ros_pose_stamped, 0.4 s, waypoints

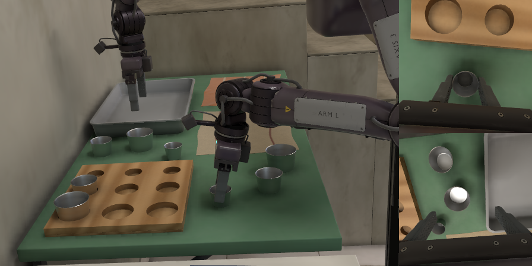R 560 -239 132, 0 0 -100, 0 -100 0, 110. L 338 115 33, 22 1 -97, 1 -100 0, 46. Base. Camera 272 1133 556, 9 -93 -36, -99 -7 -8
right_pose: {position: {x: 0.5597, y: -0.2388, z: 0.1322}, orientation: {x: -1.000, y: 0.002, z: 0.001, w: 0.001}}
right_gripper: {position: 0.1100}
left_pose: {position: {x: 0.3385, y: 0.1147, z: 0.0329}, orientation: {x: -0.994, y: -0.004, z: -0.113, w: 0.003}}
left_gripper: {position: 0.0458}
base: {forward: 0.0000, left: 0.0000, turn_left: 0.000}

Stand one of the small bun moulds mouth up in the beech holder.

right_pose: {position: {x: 0.5598, y: -0.2389, z: 0.1322}, orientation: {x: -1.000, y: 0.002, z: 0.001, w: 0.000}}
left_pose: {position: {x: 0.3440, y: 0.1110, z: 0.0762}, orientation: {x: -0.994, y: -0.004, z: -0.112, w: 0.003}}
left_gripper: {position: 0.0428}
base: {forward: -0.0001, left: 0.0000, turn_left: 0.000}
